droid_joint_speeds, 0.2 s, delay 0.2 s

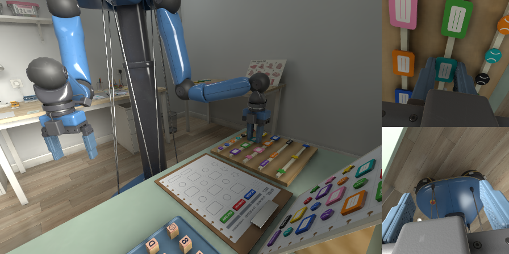R joints -24 19 94 0 -114 24, 500 -27 117, 0 0 -100, 0 -100 0, 94. L joints 63 4 100 0 -103 -108, 252 553 30, 0 0 -100, -71 -71 0, 28. Torso joints 653. Base. Camera 936 339 362, -93 -6 -37, -5 100 -5

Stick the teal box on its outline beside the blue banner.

[0.00, 0.00, 0.00, 0.00, 0.00, 0.00, 0.00, 0.00, 0.01, 0.04, 0.00, -0.05, 0.00, 1.00, 0.000, 0.000, 0.000, 0.00]
